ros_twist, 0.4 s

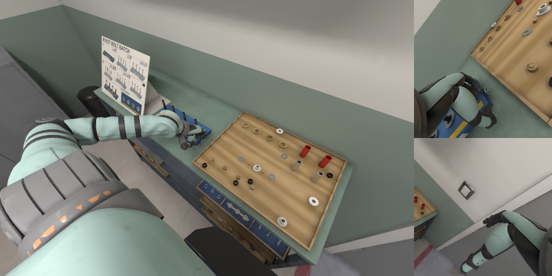R 405 -351 507, 0 0 -100, 100 0 0, 81, tips 13 -10 103, 18 89 104, 3 90 105. L 385 389 21, 0 0 -100, -100 9 0, 19, tips 14 -17 91, 14 -62 91, 5 -37 62. Base. Head 40 47. Camera 98 52 582, 45 44 -77, 64 -76 -6

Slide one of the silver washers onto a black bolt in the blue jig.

right_twist: {linear: {x: 0.000, y: 0.000, z: 0.000}, angular: {x: 0.00, y: 0.00, z: 0.00}}
right_gripper: {position: 0.081}
right_thumb: {thumb_x: 0.000, thumb_y: 0.000, thumb_z: 0.000}
right_index: {index_x: 0.000, index_y: 0.000, index_z: 0.000}
right_middle: {middle_x: 0.000, middle_y: 0.000, middle_z: 0.000}
left_twist: {linear: {x: -0.001, y: -0.014, z: -0.006}, angular: {x: 0.00, y: 0.00, z: 0.00}}
left_gripper: {position: 0.019}
left_thumb: {thumb_x: 0.000, thumb_y: 0.000, thumb_z: 0.000}
left_index: {index_x: 0.000, index_y: 0.000, index_z: 0.000}
left_middle: {middle_x: 0.000, middle_y: 0.000, middle_z: 0.000}
cmd_vel: {linear: {x: 0.000, y: 0.000}, angular: {z: 0.000}}
head: {pan: 0.00, tilt: 0.00}
